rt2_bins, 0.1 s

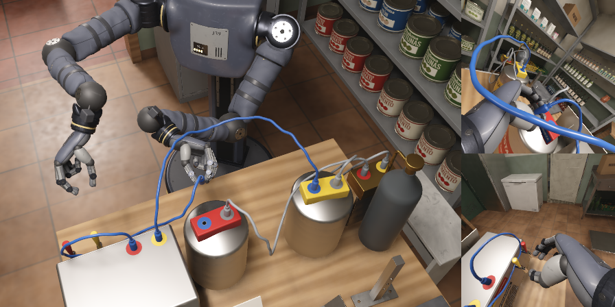R 723 -137 1138, 42 47 -78, 63 -77 -12, 29, tips 15 25 124, 24 69 125, 6 69 125, -10 40 66, -21 39 59. L 603 133 1115, 83 46 -30, 46 -88 -6, 12, tips 14 -31 125, 22 -58 125, 7 -58 125, -10 -43 56, -22 -42 51. Base. Camera 1271 391 2165, -58 -16 -80, -28 96 1

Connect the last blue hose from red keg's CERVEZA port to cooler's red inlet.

0 128 128 128 128 128 128 179 128 128 128 128 128 128 128 128 128 128 128 128 128 128 128 136 130 128 130 125 130 255 128 128 128 128 128 128 128 128 128 128 128 128 128 128 128 128 128 128
